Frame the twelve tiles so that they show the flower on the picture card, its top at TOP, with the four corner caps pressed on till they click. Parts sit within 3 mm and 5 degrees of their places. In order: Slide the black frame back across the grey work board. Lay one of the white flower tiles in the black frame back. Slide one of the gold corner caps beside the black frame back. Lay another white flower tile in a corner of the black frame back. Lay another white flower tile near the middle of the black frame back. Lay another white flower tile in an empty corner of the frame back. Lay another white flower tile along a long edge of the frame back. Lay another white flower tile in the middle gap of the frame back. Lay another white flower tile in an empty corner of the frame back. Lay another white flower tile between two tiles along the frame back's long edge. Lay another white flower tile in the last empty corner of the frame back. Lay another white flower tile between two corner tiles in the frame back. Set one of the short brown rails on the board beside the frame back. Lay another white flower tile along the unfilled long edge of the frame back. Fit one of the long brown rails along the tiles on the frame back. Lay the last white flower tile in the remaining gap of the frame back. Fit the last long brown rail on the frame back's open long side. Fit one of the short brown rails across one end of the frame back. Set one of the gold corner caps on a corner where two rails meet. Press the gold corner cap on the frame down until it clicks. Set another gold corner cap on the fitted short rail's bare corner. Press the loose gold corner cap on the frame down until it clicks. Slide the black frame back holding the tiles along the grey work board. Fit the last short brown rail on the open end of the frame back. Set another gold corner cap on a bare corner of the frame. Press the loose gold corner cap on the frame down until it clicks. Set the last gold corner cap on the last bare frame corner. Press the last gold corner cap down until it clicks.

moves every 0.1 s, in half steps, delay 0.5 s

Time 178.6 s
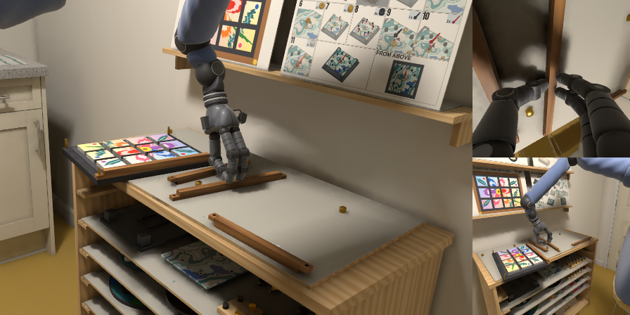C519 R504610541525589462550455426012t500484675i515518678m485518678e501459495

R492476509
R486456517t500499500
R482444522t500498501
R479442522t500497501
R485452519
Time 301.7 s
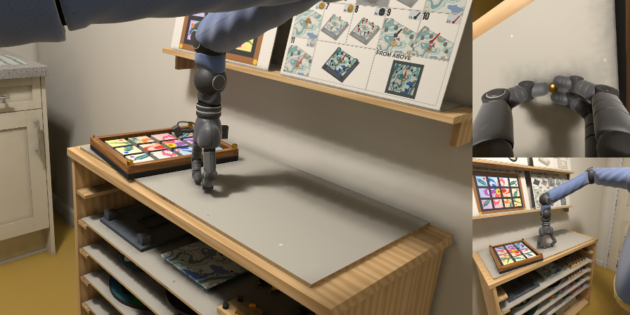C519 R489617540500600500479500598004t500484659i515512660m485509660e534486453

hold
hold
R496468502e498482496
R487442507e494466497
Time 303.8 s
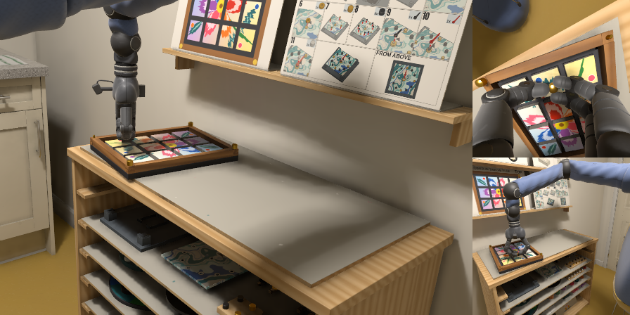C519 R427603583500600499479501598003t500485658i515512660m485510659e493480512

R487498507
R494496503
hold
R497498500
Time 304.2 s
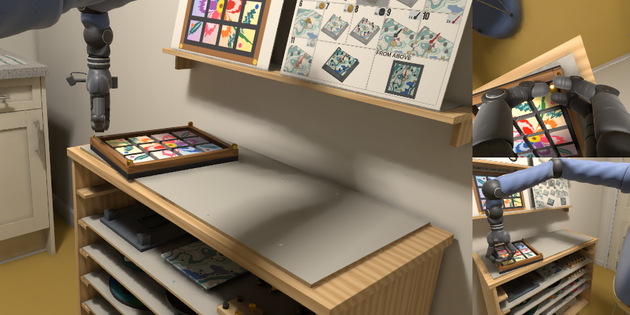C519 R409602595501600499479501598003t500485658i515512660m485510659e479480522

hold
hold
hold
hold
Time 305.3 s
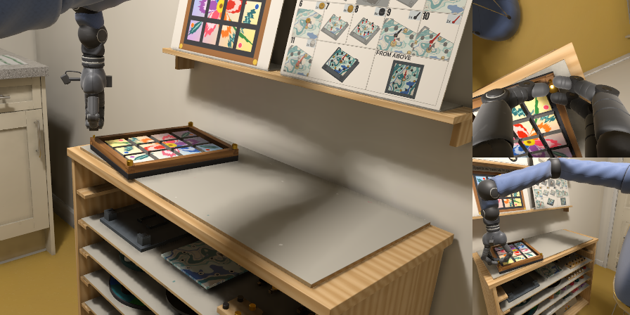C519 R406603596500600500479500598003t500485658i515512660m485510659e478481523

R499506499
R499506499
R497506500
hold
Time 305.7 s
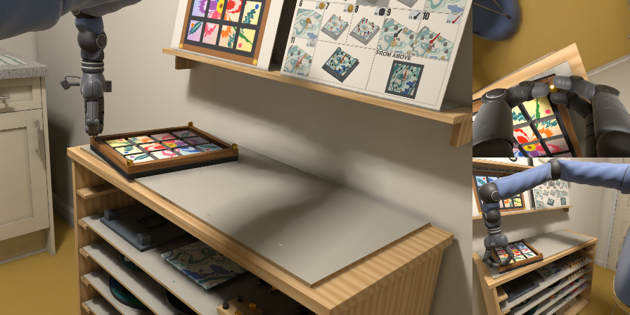C519 R406606595500600500479500598003t500485658i515512660m485510659e478483523

hold
hold
hold
hold
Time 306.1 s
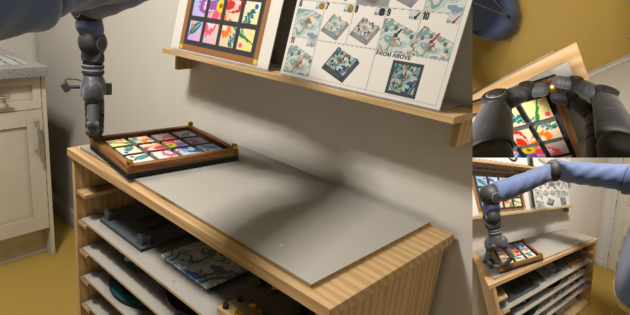C519 R406608595500600500479500598003t500485658i515512660m485510659e478485524

hold
Rt500501500i500498500m500499500
Rt500501500i500499500m500499500
Rt500498500i500501500m500502500
Rt500497500i500503500m500503500
Rt500496500i500504500m500505500
hold
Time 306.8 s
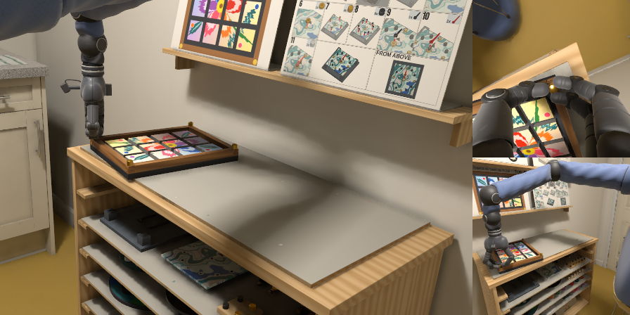C519 R406608596500600500479500598003t500485658i515512660m485510659e478485524

Rt500499500i500503500m500504500
Rm500503500
hold
Rm500502501
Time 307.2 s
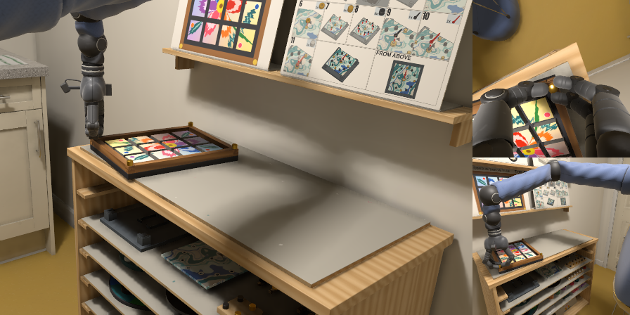C519 R406608596500600500479500598007t500483659i515514660m485511659e478485524

hold
R499496499
R499488499
R497474500
R496472504
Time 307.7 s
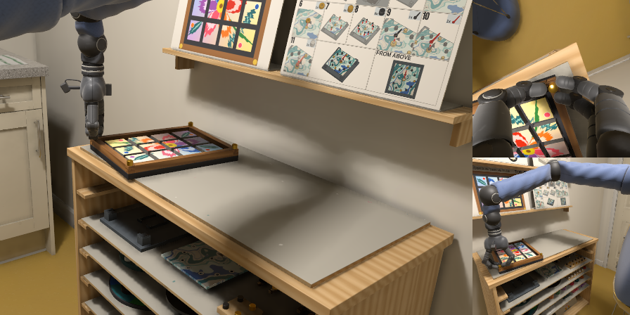C519 R406608596500600500479500598013t500481659i515517660m485517660e478485524

R493484513
R493496516
R495498511
R497498506
hold
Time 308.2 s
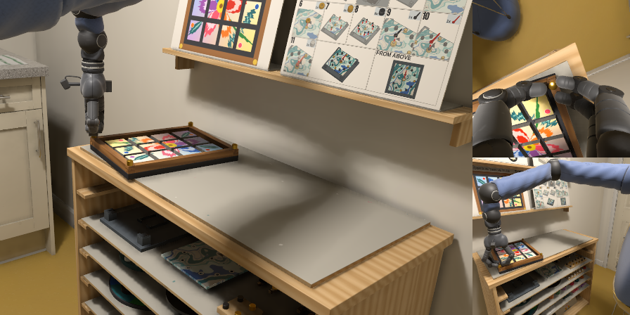C519 R406604596500600500479500598013t500481659i515517660m485517660e478482523

hold
R497502500
R497508503501500499500e492502506
R497512503
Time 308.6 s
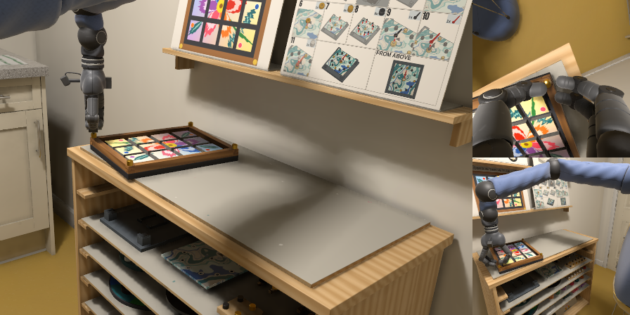C519 R406604599500600500479500598013t500481659i515517660m485517660e476482524

R496516502
R497524497t500499501
R497530497
R497532500t500497505
R496532502
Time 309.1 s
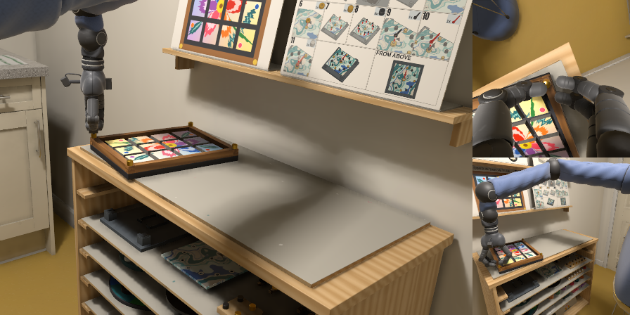C519 R406605599501600500479500598013t500482658i515517660m485517660e475482525

R496532502t500495509
Rt500495511
R496530504t500493513
Rt500492514
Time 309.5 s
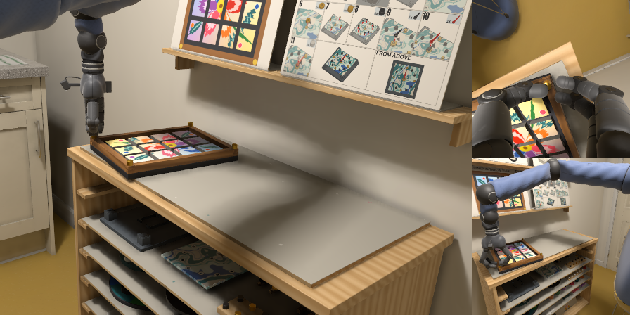C519 R406607598501600500479500598011t500484652i515517660m485517660e476484525

Rt500492515
Rt500491516
R496530504t500490517
R495518506t500489517
R495504509t500488517
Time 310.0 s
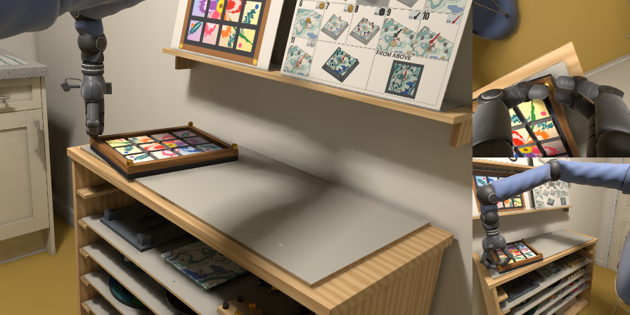C519 R406607598501600500479500598010t500484651i515517660m485517660e475485525

R495496506
R497488500t500490512
R497478497e507486493
R498466496t500489505i500503500m500503500e504478493
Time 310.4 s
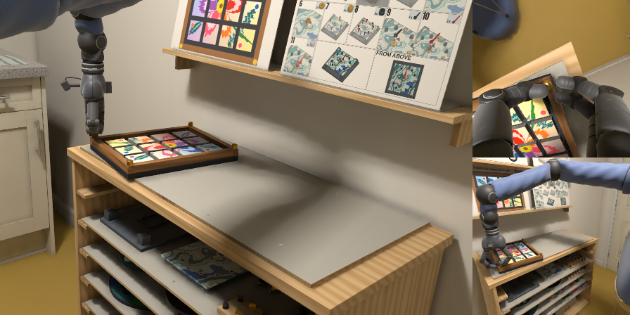C519 R406606598501600500479500598011t500483656i515517660m485517660e475484525

R499454499t500486498i500512500m500512500e501472493
R500448503t500488492i500520504m500520504e490452493
R502446507t500489499i500525516m500525516e479436494
R502446510t500490508e484450493
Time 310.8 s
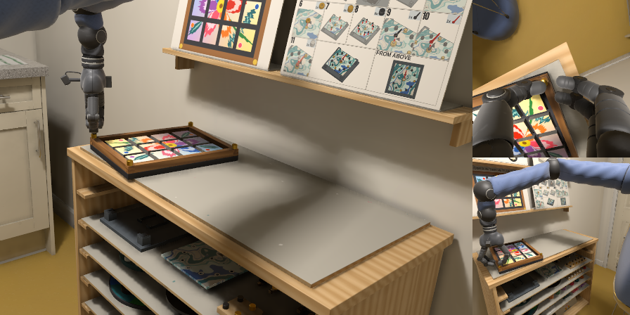C519 R406602600500600500479500598019t500476669i515517660m485517660e475481525

R503450511i500511511m500511511e491470495
R503458508e496482496
R503462508t500497503e494484497
R500468506t500499500e494486497
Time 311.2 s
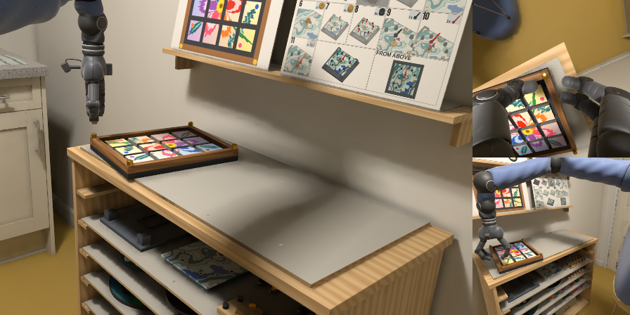C519 R406591600501600501479500598051t500461665i515535666m485535666e473470523

R497482503
hold
R497498500
hold
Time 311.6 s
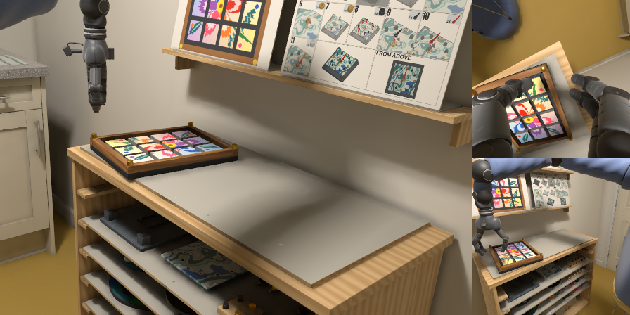C519 R408582603500600500479500598070t500454676i515546677m485546677e472463521

hold
R499490499e500496503
R497474500e500480503
R497458500e500466503
R496450499e499458501
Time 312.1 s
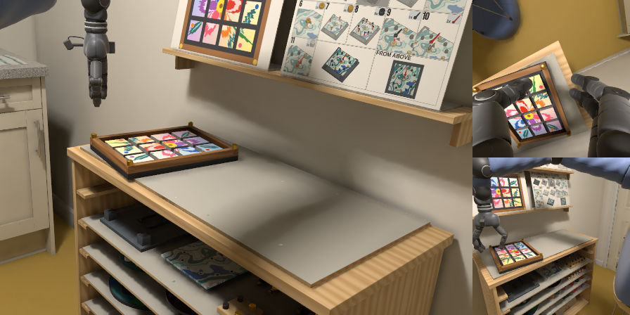C519 R408580603500600500479500598070t500453675i515546677m485546677e472462521

R496446499e499458501
R497448500e499458501
R499452499e499460501
R499460499e500466503
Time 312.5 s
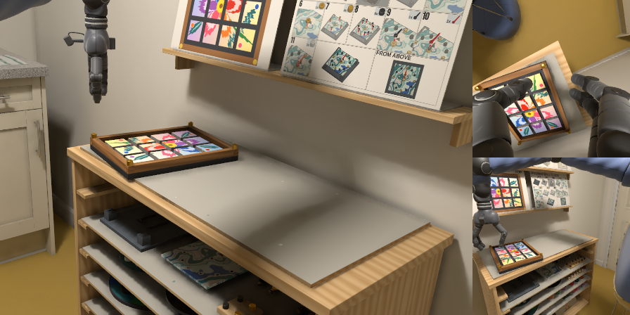C519 R408574603500600500479500598070t500453675i515546677m485546677e472457521

R497470500e500472506
Re497484506
R496498499
hold
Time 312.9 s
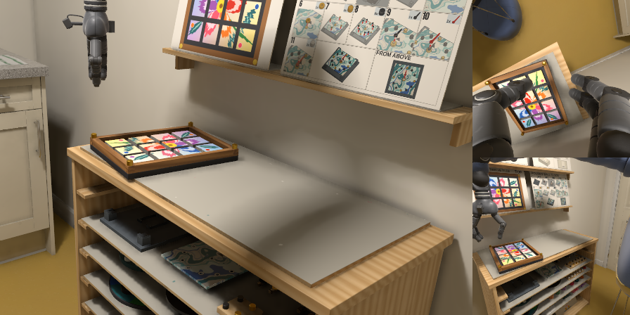C519 R408563603500600500479500598070t500453675i515546677m485546677e472447520

hold
hold
hold
hold
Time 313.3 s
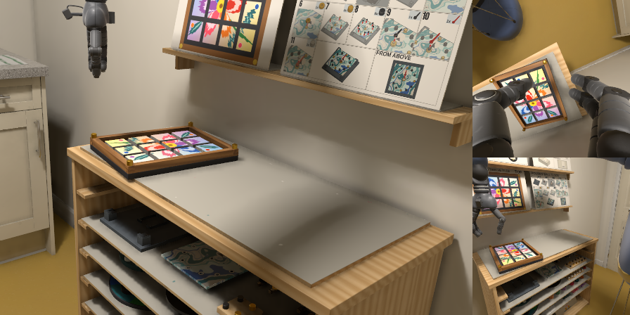C519 R407560603500600500479500598070t500453675i515546677m485546677e471442521

hold
hold
hold
hold
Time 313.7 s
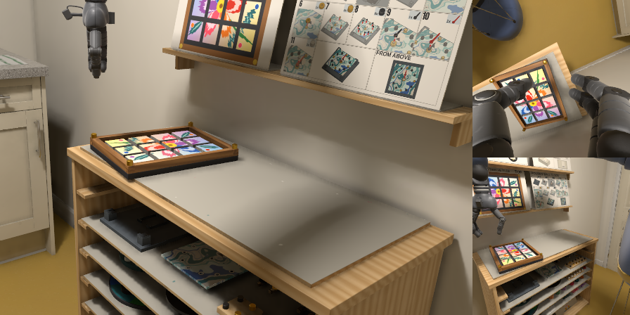C519 R408560603500600500479500598070t500453675i515546677m485546677e472442521

hold
hold
hold
hold
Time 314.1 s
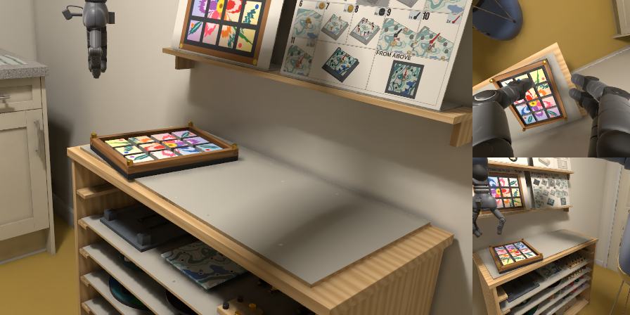C519 R408560603500600500479500598070t500453675i515546677m485546677e472442521

hold
hold
hold
hold
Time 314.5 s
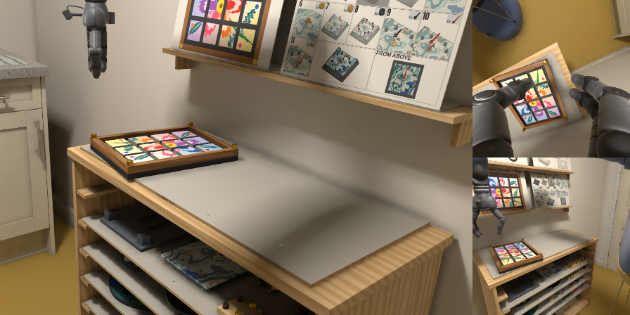C519 R408560603500600500479500598070t500453675i515546677m485546677e472442521

done
